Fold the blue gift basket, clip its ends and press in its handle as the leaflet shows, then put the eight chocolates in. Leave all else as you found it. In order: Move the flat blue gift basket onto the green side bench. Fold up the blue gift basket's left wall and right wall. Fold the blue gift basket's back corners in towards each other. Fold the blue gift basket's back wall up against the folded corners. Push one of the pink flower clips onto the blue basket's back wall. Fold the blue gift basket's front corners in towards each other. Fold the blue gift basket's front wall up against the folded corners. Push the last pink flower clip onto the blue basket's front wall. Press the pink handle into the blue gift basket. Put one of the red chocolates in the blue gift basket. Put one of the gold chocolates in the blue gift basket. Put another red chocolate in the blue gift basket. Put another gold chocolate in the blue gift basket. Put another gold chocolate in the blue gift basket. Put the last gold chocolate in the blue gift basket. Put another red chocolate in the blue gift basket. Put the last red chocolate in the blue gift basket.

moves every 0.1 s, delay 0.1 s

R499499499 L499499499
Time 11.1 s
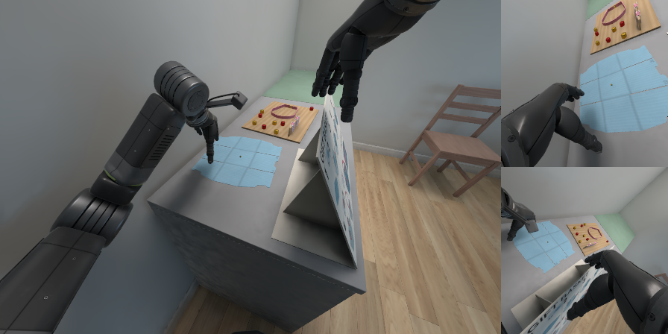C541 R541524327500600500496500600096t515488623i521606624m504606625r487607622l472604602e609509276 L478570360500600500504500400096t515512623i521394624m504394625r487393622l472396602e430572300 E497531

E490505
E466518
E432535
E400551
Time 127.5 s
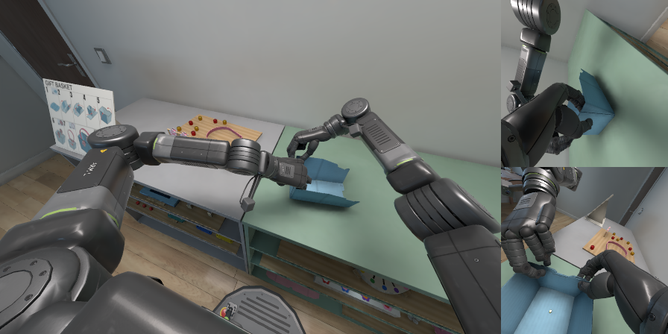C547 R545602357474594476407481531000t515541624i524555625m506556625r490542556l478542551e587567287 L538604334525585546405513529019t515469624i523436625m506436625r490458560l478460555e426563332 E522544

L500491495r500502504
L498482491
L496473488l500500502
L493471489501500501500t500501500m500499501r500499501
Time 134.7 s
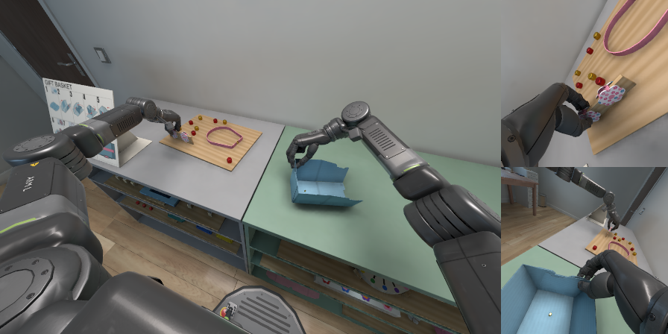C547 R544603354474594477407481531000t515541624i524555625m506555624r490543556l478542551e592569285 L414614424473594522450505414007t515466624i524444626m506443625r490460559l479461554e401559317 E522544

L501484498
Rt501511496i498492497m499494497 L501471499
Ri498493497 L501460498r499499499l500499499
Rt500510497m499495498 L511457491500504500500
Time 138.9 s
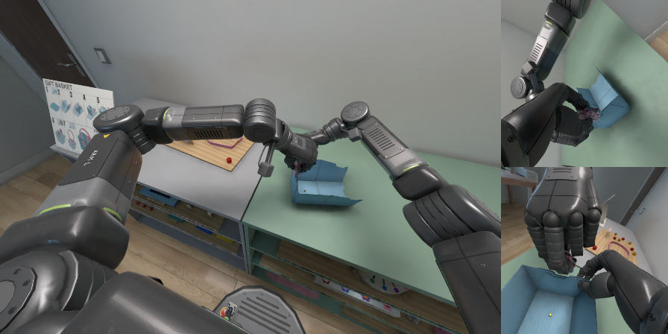C547 R544603354474594477407481531000t515541624i524555625m506555625r490543556l478542551e592569285 L541592341511594533402506516007t515466624i524444626m506443625r490457556l478458551e435553336 E522544

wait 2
Rt502514495i498490496
L501500500500499499500
L503504502498497495500
L503507503497495492500
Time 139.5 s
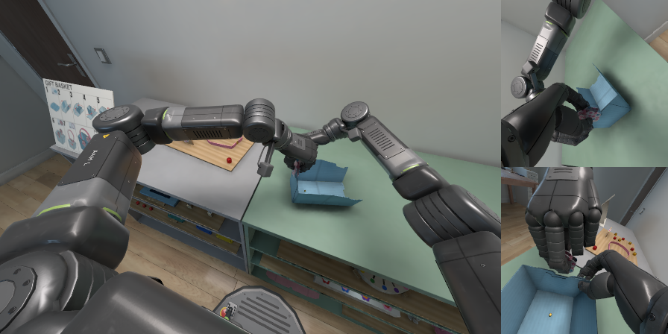C547 R544603354474594477407481531000t514541624i524555625m505555624r490543556l478542551e592569285 L541593341512594533401507516007t515466624i524444626m506443625r490457556l478458551e435553336 E522544

L502508503
L501508502
L501509501
L501510499
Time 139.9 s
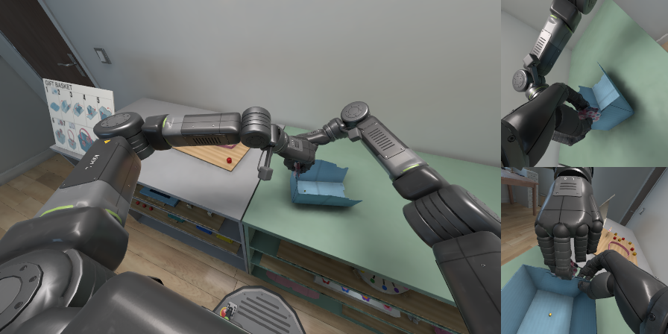C547 R544603354474594477407482531000t514541624i524555625m505555624r490543556l478542551e592569285 L542596342517594531402514511007t515466624i524444626m506443625r490457556l478458551e433558335 E522544

L501511498
L500513498
L500513499
L500511499
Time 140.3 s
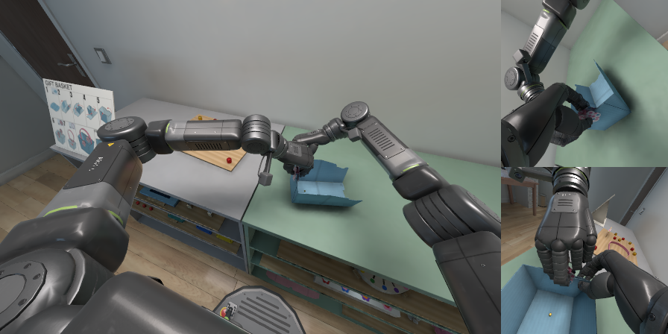C547 R544603354474594477407481531000t514541624i524555625m505555624r490543556l478542551e592569285 L542601342517594530402514511007t515466624i524444626m506443625r490457556l478458551e433560335 E522544

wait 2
L500499499
hold
Rt501512496i498492497m500495498
Rt501505498i499497499m500498499
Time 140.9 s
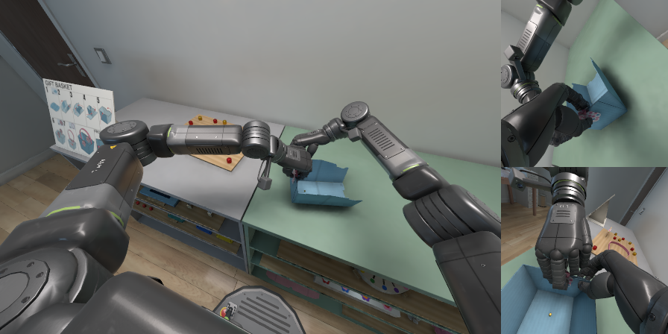C547 R544603354474594477407481531000t514541624i524555625m505555625r490543556l478542551e592569285 L542604342517594531402514511007t515466624i524444626m506443625r490457556l478458551e433562334 E522544

Rt500499500i500501500m500501500
Rt500499500i500501500
Rt500498500i500502500m500502500
Rt500498500i500502500m500502500
Rt500495500i500504500m500505500
Rt500493500i500505500m500507500r500498503l500500503
Rt501494500r500498507l501498505
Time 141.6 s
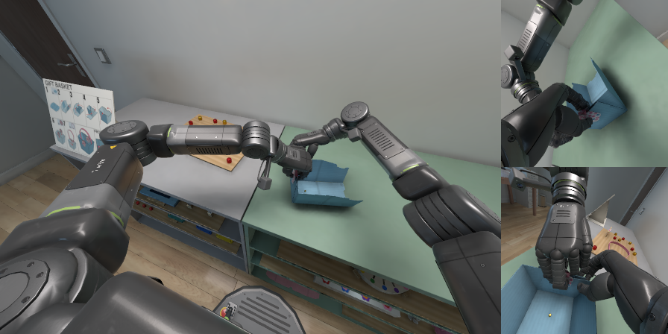C547 R544603354474594476407481531008t514536624i524560625m505560625r490543556l478542551e592569285 L542604342517594531402514511007t515466624i524444626m506443625r490457556l478458551e433562334 E522544

Rm501502501r500500505l501497506
Rr500500503l500499503
R500497498t500499500r500500502l500500502
R500495499l500500502
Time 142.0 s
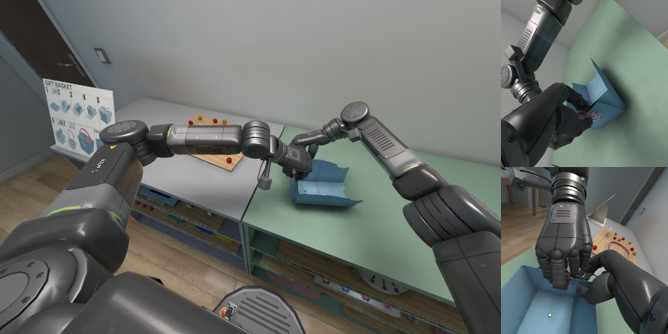C547 R544603354474594476407481531016t515532624i524563626m506563625r490541562l478540557e592569285 L542604342517594531402514511007t515466624i524444626m506443625r490457556l478458551e433562334 E522544

R501494504r500500502
R501496510r500500502 L501500499501500501500
R501498514l500500501 L501502499
R501499515 L500504499
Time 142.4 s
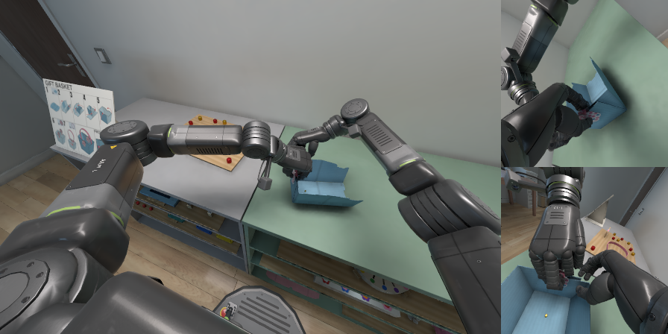C547 R544602357473593476407481531017t515531624i524563626m506563625r490541565l478540559e589567287 L542604342516594531402513511007t515466624i524444626m506443625r490457556l478458551e433562335 E522544

R501499510r500499501l501499501 L500505499
L500505498
L501505498
L501506498
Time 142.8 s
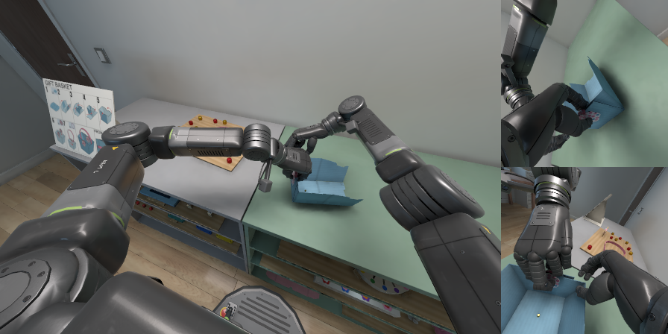C547 R544602360473593476407481531017t515531624i524563626m506563625r490540566l479539560e580562291 L542606342516594531402513511007t514466624i524444626m506443625r490457556l478458551e433563334 E522544

L500507498
L500508498
R500499492e519506494
R499499484e536513486 Le500500500
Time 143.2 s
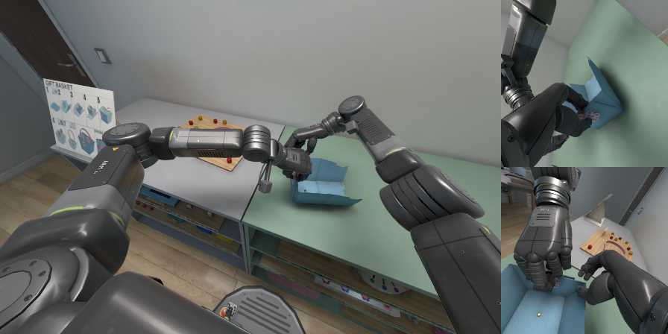C547 R544602361474594477407481531017t515531624i524563626m506563625r490540566l479539560e580562291 L543606343517593532402514511007t513466624i524444626m506443625r490457556l478458551e433564335 E522544

R501500483e531512487
R500499491
Lt504484495i498512495
R499499499 L498507499
